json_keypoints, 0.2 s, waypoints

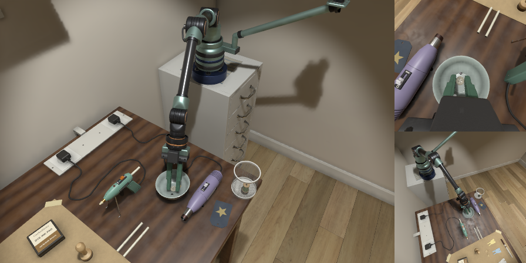R 608 258 777, 43 18 -88, 39 -92 0, 18. Camera 952 594 1498, -58 -41 -71, -57 82 0
{"arm": {"points": [556.0, 235.5, 882.8, 600.7, 275.1, 777.0, 615.6, 240.1, 777.1]}}

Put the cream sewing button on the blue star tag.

{"arm": {"points": [555.0, 271.2, 932.6, 603.7, 302.6, 827.0, 611.5, 284.2, 827.1]}}
